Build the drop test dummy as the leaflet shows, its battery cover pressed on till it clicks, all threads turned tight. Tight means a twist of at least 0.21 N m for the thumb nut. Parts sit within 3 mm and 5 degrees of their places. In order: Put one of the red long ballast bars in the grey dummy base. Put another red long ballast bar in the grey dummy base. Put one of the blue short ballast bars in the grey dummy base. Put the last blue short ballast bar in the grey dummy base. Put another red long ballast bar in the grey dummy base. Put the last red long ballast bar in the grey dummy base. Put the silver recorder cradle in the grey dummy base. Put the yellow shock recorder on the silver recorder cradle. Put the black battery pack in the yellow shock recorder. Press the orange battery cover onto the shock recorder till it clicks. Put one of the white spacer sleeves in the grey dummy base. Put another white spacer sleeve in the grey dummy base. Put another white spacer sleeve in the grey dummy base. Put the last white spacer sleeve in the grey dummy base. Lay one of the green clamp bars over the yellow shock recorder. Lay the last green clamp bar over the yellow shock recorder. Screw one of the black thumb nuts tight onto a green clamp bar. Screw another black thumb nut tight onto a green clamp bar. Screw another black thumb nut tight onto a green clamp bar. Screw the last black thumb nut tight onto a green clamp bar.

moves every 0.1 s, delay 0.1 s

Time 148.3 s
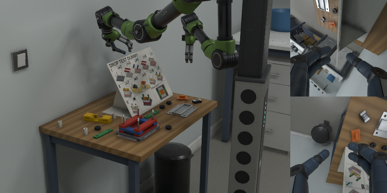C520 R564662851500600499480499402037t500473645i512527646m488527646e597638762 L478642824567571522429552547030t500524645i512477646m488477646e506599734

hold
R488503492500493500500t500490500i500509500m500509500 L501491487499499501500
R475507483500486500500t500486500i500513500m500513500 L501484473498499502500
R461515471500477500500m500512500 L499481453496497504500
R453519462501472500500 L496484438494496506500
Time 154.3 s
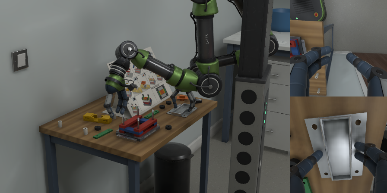C520 R551709789500600500586500450063t500459645i512539646m488540646e645621765 L474662652500600501442500418030t500524645i512477646m488477646e564638673

Rt500519497i500486498m500485498
Rt500528490i500478494m500478494
R500501500t500531488i500475493m500475493
Rt500531488i500474493m500474493
R500501500500500501500
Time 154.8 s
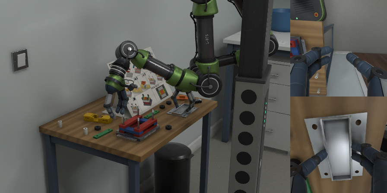C520 R551709789501600500586500450046t500469644i512532646m488532646e645621765 L474662652500600501442500418030t500524645i512477646m488477646e564638673

Rt500530489
hold
hold
R500489500
R499477498500500500500
R493457491
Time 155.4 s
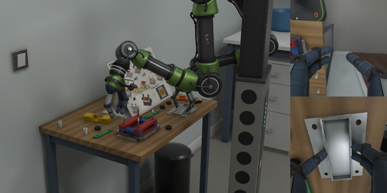C520 R551709789500600500586500450046t500469644i512532646m488532646e645621765 L474662652500600501442500418030t500524645i512477646m488477646e564638673

R486444482500499500500
R476440471t500529490i500475493m500475493
R469444462500499500500
R463454453500500500500
R460463447500502500500
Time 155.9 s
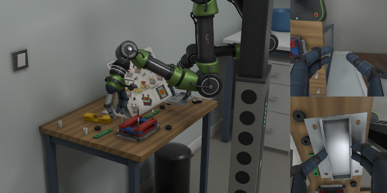C520 R545689781500600500587500451046t500469644i512532646m488532646e645622780 L475661652500600501442500418030t500524645i512477646m488477646e564638673

R461472440500503500500
R463479435499504500500
R469487430499503500500
R473493428499503500500
R475501428
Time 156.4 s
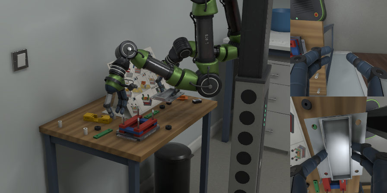C520 R529677757500600500585500448046t500469644i512532646m488532646e617634791 L474662652500600500442500418030t500524645i512477646m488477646e564638673

R475506431t500528490m500476493
R475508443
R477507457
R484505476
R492502489
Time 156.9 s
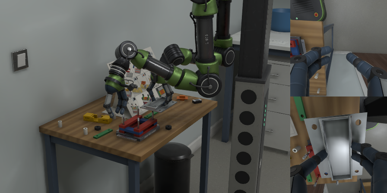C520 R518680730500600500584500446046t500469644i512532646m488532646e595639779 L474662652500600501442500418030t500524645i512477646m488477646e564638673

hold
hold
hold
hold
hold
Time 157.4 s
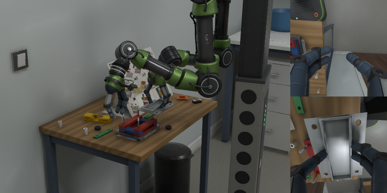C520 R516680728500600500584500446046t500469644i512532646m488532646e593639777 L474662652500600501442500418030t500524645i512477646m488477646e564638673

hold
R502499501
hold
hold
hold
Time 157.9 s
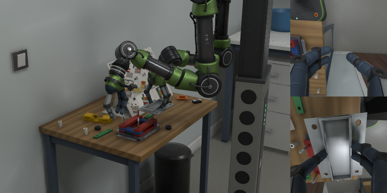C520 R516680728500600499584500446046t500469644i512532646m488532646e593639777 L474662652500600501442500418030t500524645i512477646m488477646e564638673

hold
R491499498
R480500495
R471500493
R468501492
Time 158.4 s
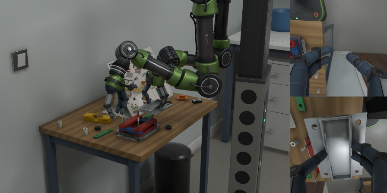C520 R512681727500600499584500446046t500469644i512532646m488532646e591639775 L474662652500600501442500418030t500524645i512477646m488477646e564638673

R467501492
R468501493499500500500
R471500494
R476500495
R485501496
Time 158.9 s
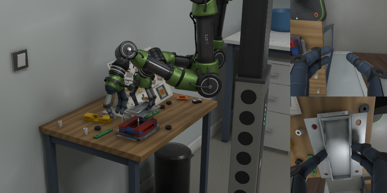C520 R499682724501600499584499446046t500469644i512532646m488532646e582638768 L474662652500600501442500418030t500524645i512477646m488477646e564638673

R493503498
R499503499
R501503500
R501504501
R501506501
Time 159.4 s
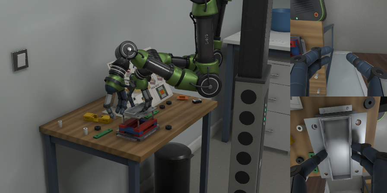C520 R496683723501600499584499446046t500469644i512532646m488532646e579638766 L474662652500600501442500418030t500524645i512477646m488477646e565638673

R501513501
R502521500
R502527501
R502528501
R501521501
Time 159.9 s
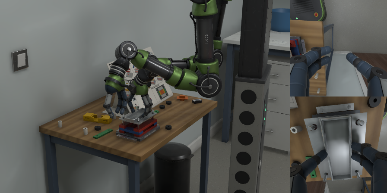C520 R496691723501600499584499446046t500469644i512532646m488532646e579638766 L474662652500600501442500418030t500524645i512477646m488477646e564638673

R501514500t500521494i500481495m500481495
Rt500507499i500493499m500493499
R501501500t500499500i500501500m500501500
Rt500498500i500502500m500502500
Rt500498500i500503500m500503500
Rt500497500i500504500m500504500
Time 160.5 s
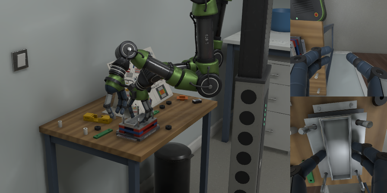C520 R496696723500600499584499446051t500466645i512534646m488534646e579638766 L474662652500600501442500418030t500524645i512477646m488477646e564638673

Rt500495500i500504500m500504500
hold
Rt500497501
R501494501
R501484501
R500471505500503500500
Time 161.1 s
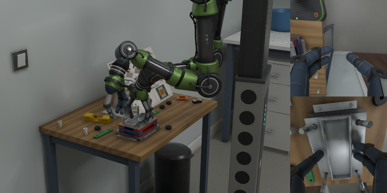C520 R496695723500600499584499446060t500461645i512538646m488538646e579638766 L474662652500600501442500418030t500524645i512477646m488477646e564638673

R497459513500508500500
R488457522500517500500
R478464530500526500500
R467478534500533500500t500503500i500498500m500498500
R457493535501537500500t500510498i500493499m500493499
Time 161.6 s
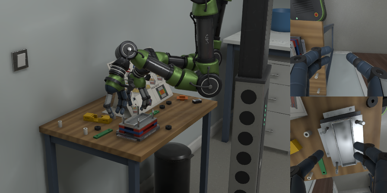C520 R492681729500600498575499434060t500461646i512538646m488538646e577638766 L474662652500600501442500418030t500524645i512477646m488477646e564638673

R448505534501538500500t500504499i500497500m500497500
R442515533501538500500t500511498i500491499m500491499
R439520531500538501500t500497501i500501501m500501501
R439524530500538501500t500496501
R444524528500538501500
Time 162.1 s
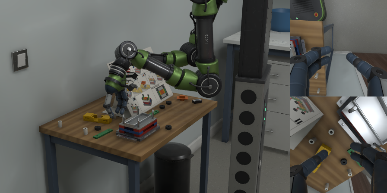C520 R471683742500600499530499405044t500470644i512531646m488531646e556631760 L474662652500600501442500418030t500524645i512477646m488477646e564638673

R451523524500538501500i500502500m500502500
R463519520500535501500
R476516515500529501500
R488511510500520501500
R496505506500511501500
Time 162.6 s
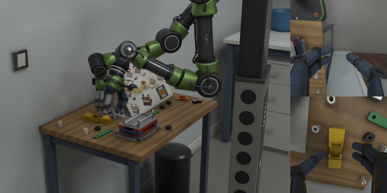C520 R451693752498600499479498402053t500464645i512535647m488535647e528613758 L474662652500600501442500418030t500524645i512477646m488477646e565638673

R500501502
hold
hold
hold
hold
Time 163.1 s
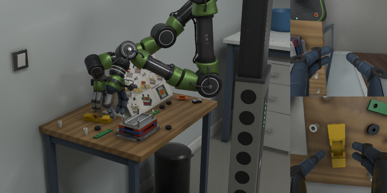C520 R449694753497600499470498405053t500464645i512535647m488535647e524609757 L474662652500600501442500418030t500524645i512477646m488477646e565638673

hold
Re502508501 L501498501e496506500
R502498501e505516501 Le493512499
Re506524502 Le490518499
Re506527502 Le488521499
Re506529502 Le486524499
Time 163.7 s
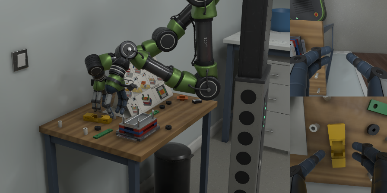C520 R449694753497600499470498405053t500464645i512535647m488535647e526613758 L474662652500600501442500418030t500524645i512477646m488477646e563641673

Re505530501 Le484526499
Re504530501 Le483527499
Re503528501 L502499500e482527499
Re502526501 Le482525499
R502500500e501522500 Le483522499
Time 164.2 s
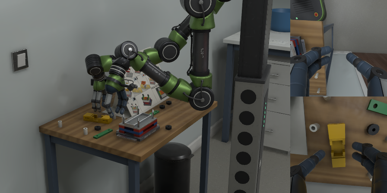C520 R449694753497600499470498405053t500464645i512535647m488535647e528626759 L474661652500600501442500418030t500524645i512477646m488477646e558652672

Re500518500 Le485518499
L501500501
R501500501e499507500 Le493509499
hold
hold
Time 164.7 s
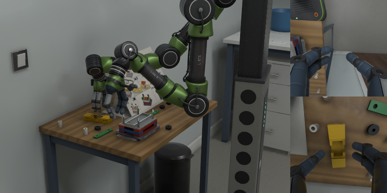C520 R449694753497600499470498405053t500464645i512535647m488535647e529634759 L474662652500600501443500418030t500524645i512477646m488477646e553658672

hold
hold
R505507500500501499500
R508514499501502499500
R509520499501503498500
R507522500501503498500
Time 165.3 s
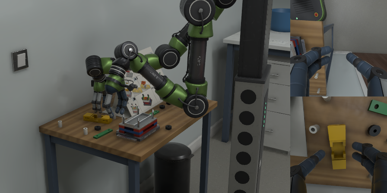C520 R450696753498600499469499405053t500464645i512535647m488535647e529634759 L474662652500600501442500418030t500524645i512477646m488477646e552659672

R504521500
R503520501
R502516500500501500500
R502512501t500504500i500496500m500496500
R501507500t500508500i500493500m500493500
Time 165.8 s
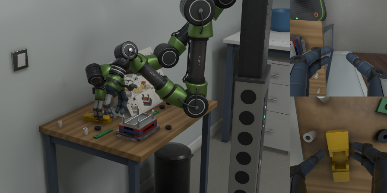C520 R452705753500600500466500406053t500464645i512535647m488535647e528633758 L474662652500600501442500418030t500524645i512477646m488477646e552659672

R501504501t500508499i500494499m500493499
Rt500502500i500497500m500497500
Rt500501500i500495500m500495500
Rt500499500m500500501
Rt500501500i500498500m500499500
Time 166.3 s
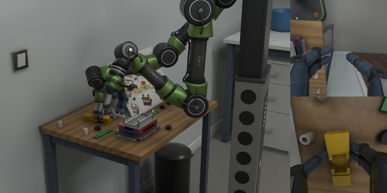C520 R451707753500600500466500406040t500470645i512528647m488528647e527632758 L474662652500600501442500418030t500524645i512477646m488477646e552659672

Rt500514497i500492498m500491498
Rt500526491i500483495m500481494
Rt500530487i500477492m500476492
R502498500t500525490i500479493m500479493
R503490499500499500500i500478493m500478493
R505479498500497501500t500523491i500479493
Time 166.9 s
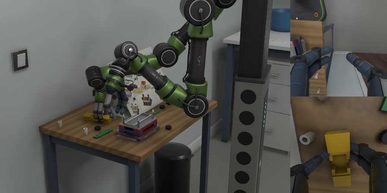C520 R451707753500600500466500406036t500474644i512527646m488527647e527632758 L474662652500600501442500418030t500524645i512477646m488477646e552659672

R512469491500488504500t500523492m500479493
R523462484499479506500t500522492
R533456479500471507500i500480494
R539451478501466506500
R541448481503464504500
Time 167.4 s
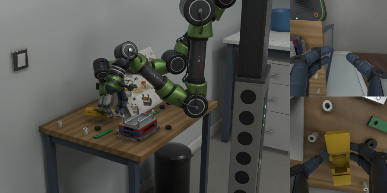C520 R457696748495600499485498401036t500474644i512527646m488527647e539642758 L474662652500600501442500418030t500524645i512477646m488477646e552659672

R541447485504464501500
R542456490503464496500
R544468493503465492500
R550485490502465492500
R557497484501464495500
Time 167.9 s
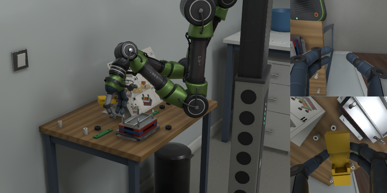C520 R474677742495600500535501406036t500474644i512527646m488527647e556651759 L474662652500600501442500418030t500524645i512477646m488477646e552659672

R562505476501464498500
R562507471500464499500
R546508470500469500500
R525508472499475500500
R508506480499484500500
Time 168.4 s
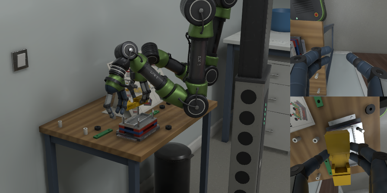C520 R497677732500600501576501435036t500474644i512527646m488527647e576657765 L474662652500600501442500418030t500524645i512477646m488477646e552659672

hold
hold
hold
hold
hold
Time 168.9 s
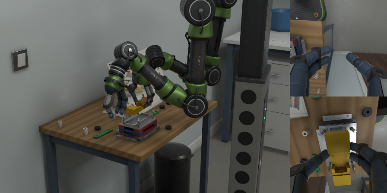C520 R499679727500600500585500447036t500474644i512527646m488527647e577658765 L474662652500600501442500418030t500524645i512477646m488477646e552659672

R501499500
R500503500
R500514500499501500500
R500523501498501500500
R501527501497501500500
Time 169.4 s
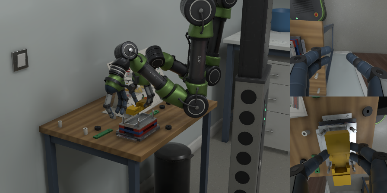C520 R498680727500600500584500446036t500474644i512527646m488527647e578658765 L474662652500600501442500418030t500524645i512477646m488477646e552659672

R501523501
R501516501
R500509501
R501505501t500521493m500480494
R501504501
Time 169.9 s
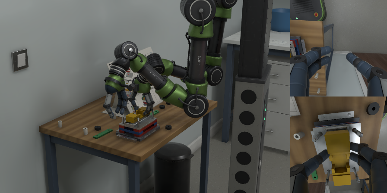C520 R498689727500600497584499446036t500474644i512527646m488527647e580658767 L474662652500600501442500418030t500524645i512477646m488477646e552659672

R501505500
R501505500
R501505500
R501504500
R501505501
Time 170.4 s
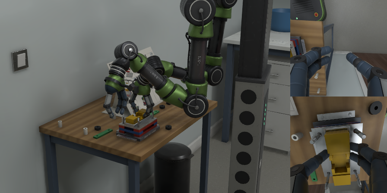C520 R498692727500600497584499446036t500474644i512527646m488527647e581658768 L474662652500600501442500418030t500524645i512477646m488477646e552659672

R502504501t500513497i500488497m500488497
Rt500502500i500498500m500498500
Rt500499500i500501500m500501500
Rt500498500i500503500m500503500
Rt500497500i500504500m500504500
Rt500497500i500504500m500504500
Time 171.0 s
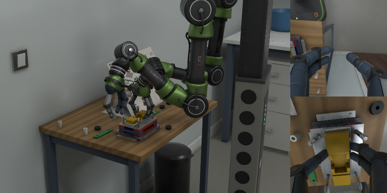C520 R498693727500600497584499446040t500471645i512529647m488529647e581658768 L474662652500600501442500418030t500524645i512477646m488477646e552659672

R501499500
Rt500498500
Rt500498500
hold
R501496501t500498501
R501487501
R502477507500501500500
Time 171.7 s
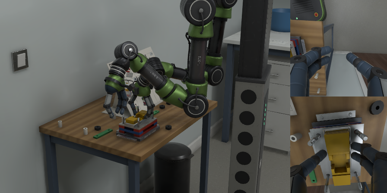C520 R498693727500600497584499446048t500467645i512532647m488532647e581658768 L474662652500600501442500418030t500524645i512477646m488477646e552659672

R504470523500503500500
R508470541500506500500t500505500i500495500m500495500
R513475558500508500500
R518484567500509500500t500502500i500499500m500498500
R523493570501509500500t500510497i500493498m500492498
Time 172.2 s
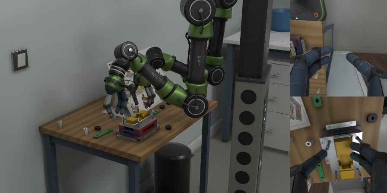C520 R500683738500600497581498441043t500469646i512529647m488529647e583659771 L474662652500600501442500418030t500524645i512477646m488477646e552659672

R527502570501509499500t500504499i500498499m500497499
R529511568501509499500t500509498i500493499m500493499
R530517568501510500500t500497501i500501501m500502501
R529520567502510500500i500502501
R528521567502511500500
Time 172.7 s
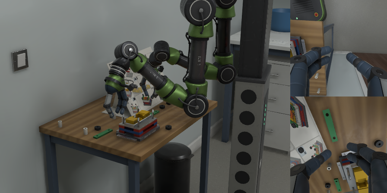C520 R510684767500600497573498431030t500477644i512524646m488524646e600659778 L474662652500600501442500418030t500524645i512477646m488477646e552659672

R527521568502511500500
R526520569502510500500
R526517570502508500500
R525513565
R523509554502499500500
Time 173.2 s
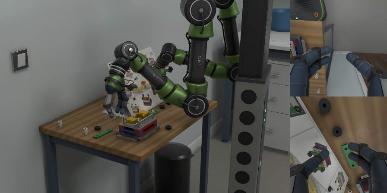C520 R521692795500600498562498421037t500472645i512527646m488527647e615656772 L474662652500600501442500418030t500524645i512477646m488477646e552659672

R519504539502496501500
R512502523
R506500510
R502500503501499500500
hold
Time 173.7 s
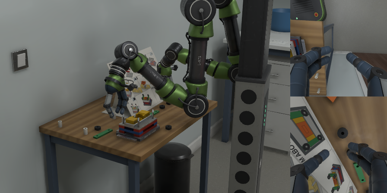C520 R527694811499600499563500423037t500472645i512527646m488527647e617655764 L474662652500600501442500418030t500524645i512477646m488477646e552659672

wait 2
R501500500
Re501496500 Le503496500
Re502492499 L501500500e506492501
Re502487499 Le510487501
R501501500e503483499 Le513484501
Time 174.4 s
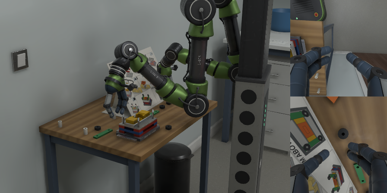C520 R528694811500600500564500423037t500472645i512527646m488527647e617654764 L474662652500600501442500418030t500524645i512477646m488477646e553658672

Re503480499 Le514481501
Re503477499 Le516477501
Re503475499 Le516475501
Re502473499 Le517473501
Re502473499 Le516472501
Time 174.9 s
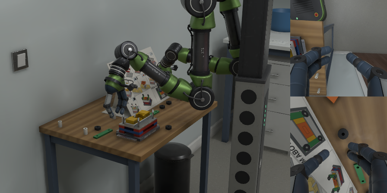C520 R528694811500600500564500423037t500472645i512527646m488527647e618646763 L474662652500600501442500418030t500524645i512477646m488477646e558650672

Re501473500 Le515472501
Re501473500 Le514472501
Re500473500 Le513472501
R501499499e499474501 Le512472501
Re499476501 Le510474501
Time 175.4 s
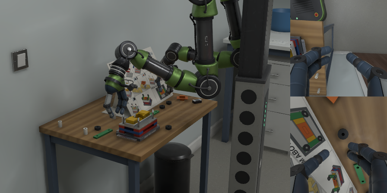C520 R528695811500600500564500423037t500472645i512527646m488527647e618635763 L474662652500600501442500418030t500524645i512477646m488477646e564639673

Re499479501 Le508477501
R501499500e498482501 L501499499e507481501
Re499486500 Le505485500
hold
L501499500
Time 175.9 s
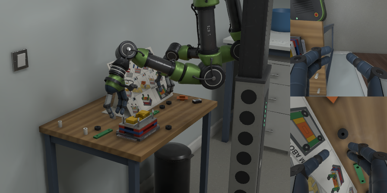C520 R528694811500600500564500423037t500472645i512527646m488527647e617626764 L474662652500600501442500418030t500524645i512477646m488477646e567629673

hold
hold
B498500497
B488501486
B473503468
B459506451
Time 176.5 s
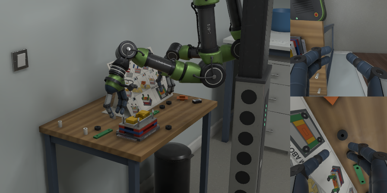C520 R530695811500600500563500422037t500472645i512527646m488527647e620625763 L474662654500600500441500419030t500524645i512477646m488477646e569628673

B453507443
B454507446
R500498499 B463505457
B479503475
hold
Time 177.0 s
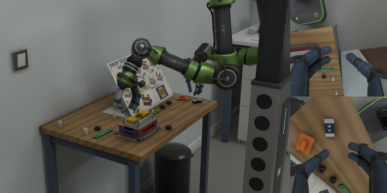C520 R569694808499600500548500412037t500472645i512527646m488527647e646625745 L487661663499600501428500431030t500524645i512477646m488477646e580628666

hold
hold
hold
hold
hold
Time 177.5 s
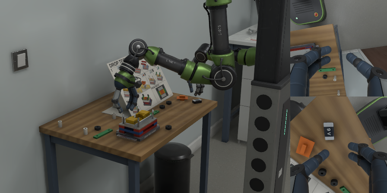C520 R568695809500600499547499412037t500472645i512527646m488527647e647625744 L483662665500600500427500432030t500524645i512477646m488477646e580629665

hold
hold
hold
hold
hold
